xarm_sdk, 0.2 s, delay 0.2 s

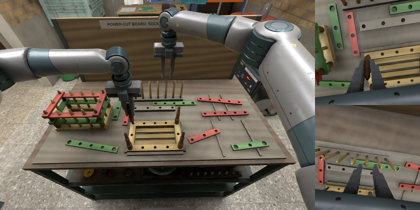R 744 -71 185, -1 0 -100, 0 -100 0, 30. L 555 109 123, 0 0 -100, 0 -100 0, 16. Base. Camera 152 -13 602, 68 -1 -73, -2 -100 -1
right.set_servo_cartesian([743.8, -71.3, 185.3, 179.9, 0.6, -0.1])
right.set_gripper_position(197)
left.set_servo_cartesian([555.2, 108.8, 123.2, -179.9, 0.0, 0.1])
left.set_gripper_position(104)
base.move(0.0, 0.0, 0.0)

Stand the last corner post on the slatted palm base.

right.set_servo_cartesian([744.3, -70.1, 180.7, 179.8, 0.0, -0.3])
left.set_servo_cartesian([554.6, 107.5, 123.3, -179.9, 0.1, 0.0])
left.set_gripper_position(0)
base.move(-0.1, 0.1, 0.0)
